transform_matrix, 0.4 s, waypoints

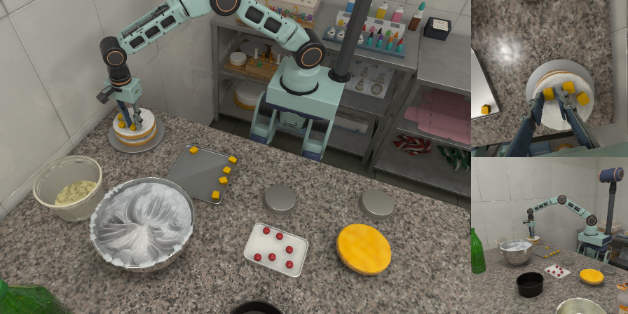R 434 -484 966, -1 0 -100, 5 -100 0, 29. Base. Camera 1096 137 1784, -61 -22 -76, -37 93 3
matrix: 0.999 0.054 -0.007 0.434 0.054 -0.999 0.002 -0.484 -0.007 -0.002 -1.000 0.966; gripper: 0.029
base: 0.000 0.000 0.000

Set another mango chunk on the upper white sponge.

matrix: 0.998 0.061 -0.004 0.427 0.061 -0.998 0.003 -0.466 -0.004 -0.004 -1.000 1.006
